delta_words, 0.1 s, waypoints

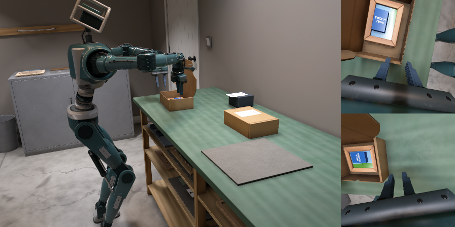R 34 420 1719, 4 97 22, 42 19 -89, 20. L -85 438 2014, 8 95 -30, -97 0 -25, 39. Base. Camera 560, -2 30 95, 100 5 0

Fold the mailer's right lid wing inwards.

R near 1 L right 42 down 12 away 32 tipnear 11 tipright 3 open 49 B500501500
